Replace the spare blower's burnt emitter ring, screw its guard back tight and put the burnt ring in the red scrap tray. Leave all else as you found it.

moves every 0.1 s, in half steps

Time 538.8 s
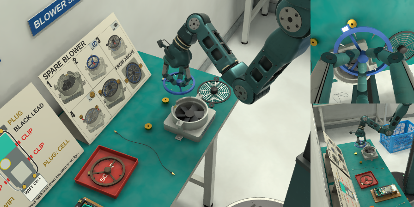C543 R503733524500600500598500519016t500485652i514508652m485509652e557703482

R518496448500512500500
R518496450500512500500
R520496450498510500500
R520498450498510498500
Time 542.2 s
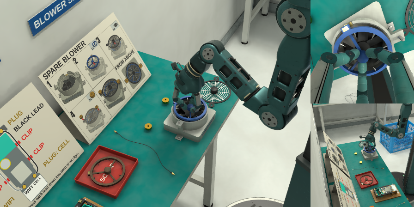C543 R511742501500600500600500504016t500485652i514508652m485509652e574709461

hold
R502502500
Ri485493492
R500504500i485493492
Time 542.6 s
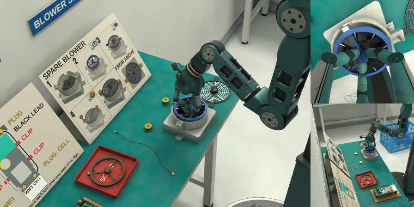C543 R511742501500600500600500504016t500485652i514508652m485509652e574709461

R500504500i485493492
R500504500i485493492
R500504500i485493492
R500504500i485493492
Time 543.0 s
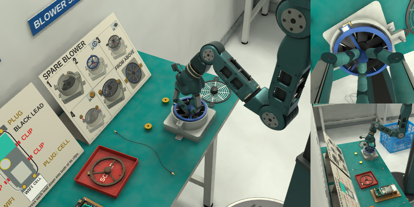C543 R511743501500600500600500504016t500485652i514508652m485509652e574709460

R500506500i485493492
R500506500i485493492
R500506500i485493492
R500506500500498500500i485493492
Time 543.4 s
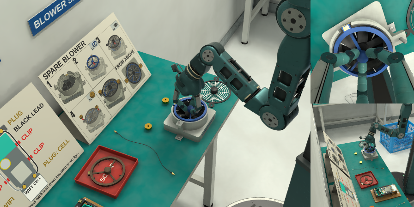C543 R511744502500600500600500504016t500485652i514508652m485509651e574709460

R500498500500500500500i485493492
Ri485493492
Ri485493492
Ri485493492
Ri485493492
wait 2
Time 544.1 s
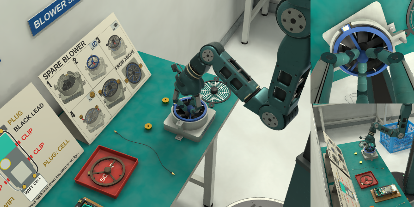C543 R511743502500600500600500504016t500485652i514508652m485509651e574709460

R500500500500498500500
R498500500
hold
R498502500
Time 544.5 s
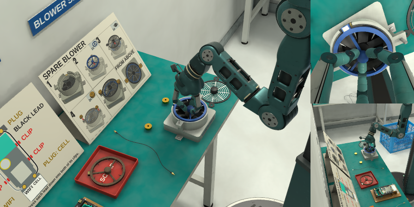C543 R511744502500600500600500505016t500485652i514508652m485509651e574709461

R498504500
R498504500
R500504500
R500504500
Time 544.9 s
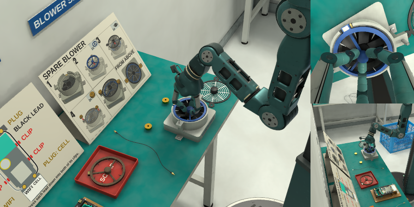C543 R511745502500600500600500505016t500485652i514508652m485509651e574709461

R500504500
R500504500
R500504500
R500504500
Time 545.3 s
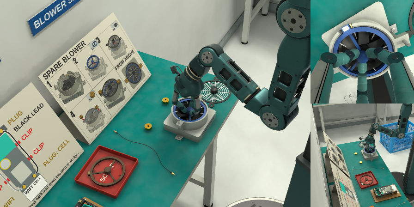C543 R511746502500600500600500505016t500485652i514508652m485509651e575709460

R500504500
R500506500
hold
R500504500
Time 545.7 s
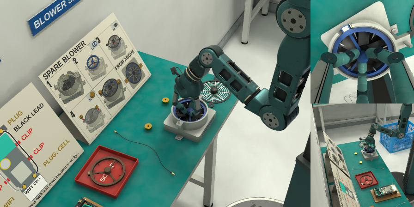C543 R511746502500600500600500505016t500485652i514508652m485509651e575709460

R500504500
hold
hold
R500500500
hold
